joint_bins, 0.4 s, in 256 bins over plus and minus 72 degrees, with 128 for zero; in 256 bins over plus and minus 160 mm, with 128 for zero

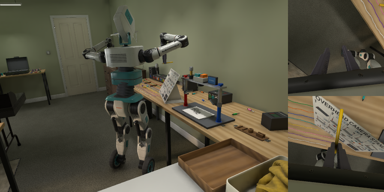R joints 126 60 -101 116 -65 100 -88, 369 -261 339, 0 0 -100, -58 -82 0, 8. L joints 103 76 -75 108 -78 115 -128, 371 400 337, 0 0 -100, 29 -96 0, 39. Torso joints 381. Base. Camera -1406 -917 576, 85 44 -29, 44 -90 -7

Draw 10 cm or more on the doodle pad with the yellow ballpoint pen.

128 128 128 128 128 128 128 0 128 128 128 128 128 128 128 79 128 128 128 110
